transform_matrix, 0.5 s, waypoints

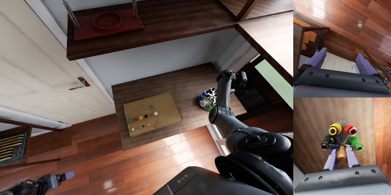R 238 -721 180, 0 0 -100, -92 38 0, 31. L 301 438 252, 0 0 -100, 0 100 0, 94. Base. Head -31 66. Camera 211 -31 943, 35 -22 -91, -52 -85 0
right matrix: -0.383 -0.924 0.001 0.238 -0.924 0.383 0.002 -0.721 -0.003 0.000 -1.000 0.180; gripper: 0.031
left matrix: -1.000 0.001 0.000 0.301 0.001 1.000 0.000 0.438 0.000 0.000 -1.000 0.252; gripper: 0.094
base: 0.000 0.000 0.000
head: -0.548 1.144

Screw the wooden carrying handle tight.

right matrix: -0.382 -0.924 0.001 0.238 -0.924 0.382 0.002 -0.721 -0.003 0.000 -1.000 0.181; gripper: 0.041
head: -0.546 1.144
